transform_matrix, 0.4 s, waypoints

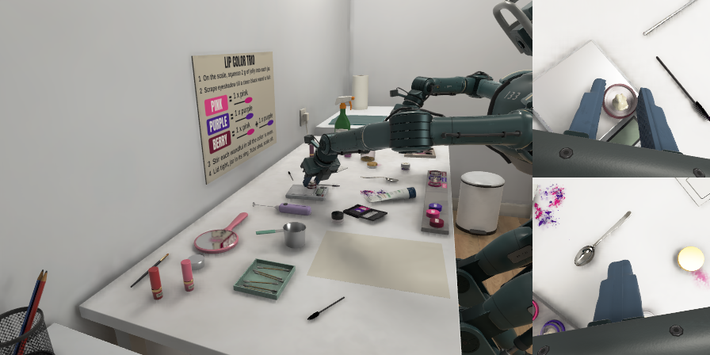R 426 -212 142, 40 40 -83, 70 -71 -1, 0. L 653 58 40, 46 -45 -76, -71 -71 -1, 31. Base. Camera 296 1169 458, 40 -86 -32, -91 -41 -5
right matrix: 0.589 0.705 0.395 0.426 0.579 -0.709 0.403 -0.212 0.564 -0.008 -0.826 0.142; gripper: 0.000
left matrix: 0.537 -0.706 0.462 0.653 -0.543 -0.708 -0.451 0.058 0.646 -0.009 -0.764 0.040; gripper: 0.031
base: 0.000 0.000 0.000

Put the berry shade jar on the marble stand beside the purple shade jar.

left matrix: 0.545 -0.703 0.458 0.653 -0.536 -0.712 -0.454 0.058 0.645 0.002 -0.764 0.050; gripper: 0.000
base: -0.001 0.000 0.000
